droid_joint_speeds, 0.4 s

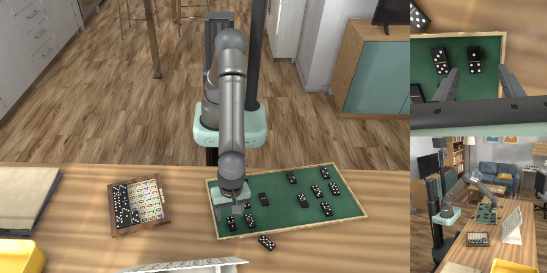R joints -13 32 -9 97 6 51 -14, 572 57 63, 0 0 -100, 27 -96 0, 59. Torso joints 410. Base. Camera 1161 41 912, -75 -7 -66, -7 100 -3

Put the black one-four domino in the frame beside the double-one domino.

[-0.03, 0.02, 0.00, -0.03, -0.01, 0.01, 0.04, 0.46, 0.000, 0.000, 0.000, 0.000]
